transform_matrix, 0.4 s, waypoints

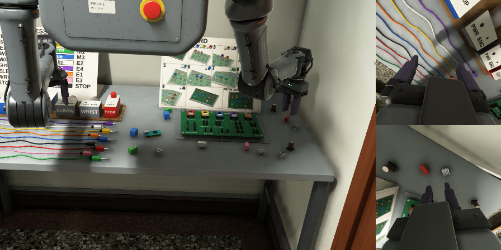R 476 -543 76, 1 -1 -100, -80 -59 0, 31. L 380 320 103, 0 0 -100, 64 -77 0, 94. Base. Camera -847 -104 696, 88 -4 -47, -1 -100 5
right matrix: 0.594 -0.805 0.008 0.476 -0.805 -0.594 -0.008 -0.543 0.011 -0.002 -1.000 0.076; gripper: 0.031
left matrix: 0.769 0.639 0.000 0.380 0.639 -0.769 -0.004 0.320 -0.002 0.003 -1.000 0.103; gripper: 0.094
base: 0.000 0.000 0.000

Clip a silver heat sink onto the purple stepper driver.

right matrix: 0.703 -0.711 0.003 0.467 -0.711 -0.703 0.000 -0.575 0.002 -0.002 -1.000 0.038
left matrix: 0.769 0.639 -0.001 0.380 0.639 -0.769 -0.003 0.320 -0.002 0.002 -1.000 0.103
base: 0.000 -0.001 0.000
